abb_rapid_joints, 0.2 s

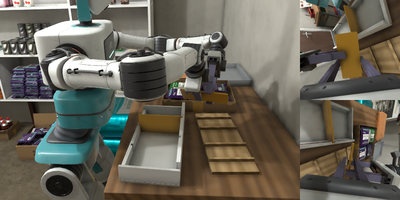R joints 102 44 -100 113 -81 43 -92, 470 -8 181, 23 63 -74, 25 70 67, 30. L joints 75 24 -65 68 115 -84 22, 508 -3 166, -25 -70 -67, 22 63 -74, 79. Torso joints 350. Base. Camera 307 -918 560, -2 91 -40, 100 1 -3
T_ROB_R: MoveAbsJ [101.7,43.7,-100.3,113.2,-81.4,42.9,-92.4], vmax, fine, tool0;
T_ROB_R: g_MoveTo 30.3;
T_ROB_L: MoveAbsJ [74.8,23.9,-65.2,68.4,114.7,-83.5,21.9], vmax, fine, tool0;
T_ROB_L: g_MoveTo 79.3;
Set_torso [350.3];
Set_base [0.0,0.0,0.0];

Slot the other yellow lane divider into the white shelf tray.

T_ROB_R: MoveAbsJ [101.6,43.6,-100.3,113.2,-81.5,42.8,-92.3], vmax, fine, tool0;
T_ROB_R: g_MoveTo 0.3;
T_ROB_L: g_MoveTo 71.3;
Set_base [-0.1,0.0,0.0];
